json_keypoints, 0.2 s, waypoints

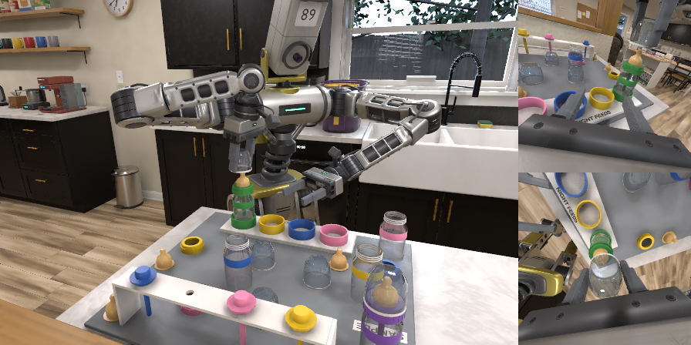R 277 -262 194, -14 -10 -99, 52 -85 1, 54. L 324 -127 94, 13 -98 -17, -99 -14 0, 68. Base. Camera 1025 -578 450, -85 42 -33, 45 90 -2
{"right": {"points": [294.0, -250.8, 312.4, 257.7, -230.8, 193.8, 296.6, -293.9, 194.5]}, "left": {"points": [307.8, -10.3, 115.1, 280.3, -133.4, 94.4, 367.2, -121.5, 94.1]}, "base": [0.0, 0.0, 0.000]}

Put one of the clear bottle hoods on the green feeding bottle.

{"right": {"points": [289.8, -247.0, 278.4, 253.5, -227.0, 160.1, 291.8, -288.8, 160.2]}, "left": {"points": [308.8, -10.2, 114.1, 279.9, -133.1, 93.9, 367.0, -122.2, 94.3]}, "base": [0.0, -0.1, -0.001]}
